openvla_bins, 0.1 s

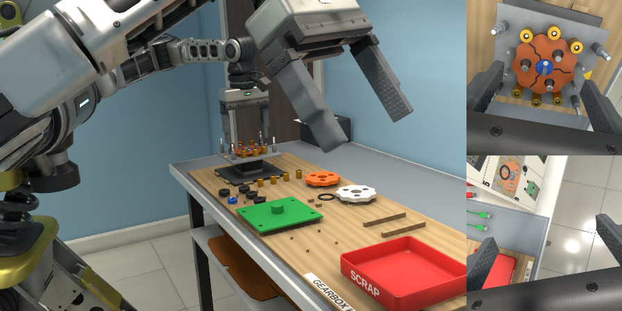R 115 -32 410, 47 87 -15, -68 25 -69, 110. L 33 -49 1170, 8 96 27, -93 17 -33, 87. Base. Camera 378, -8 -96 -27

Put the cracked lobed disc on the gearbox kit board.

128 128 128 128 128 128 255 128 132 129 128 128 128 208 128 128 128
